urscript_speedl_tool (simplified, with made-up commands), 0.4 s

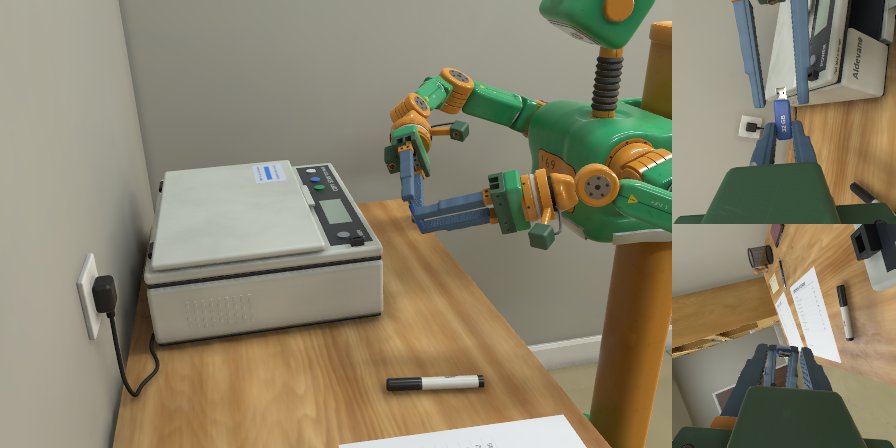R 100 352 860, -8 36 -93, 35 88 31, 36. L 113 361 821, -93 28 22, 34 89 31, 17. Camera 571, -2 40 91, 100 4 0

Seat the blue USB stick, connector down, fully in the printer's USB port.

right: speedl(in_tool([0.001, 0.000, 0.032, 0.01, 0.00, 0.01]), a=5)
right: rq_move(163)
left: speedl(in_tool([0.000, 0.000, 0.000, 0.00, 0.00, 0.00]), a=5)
left: rq_move(254)
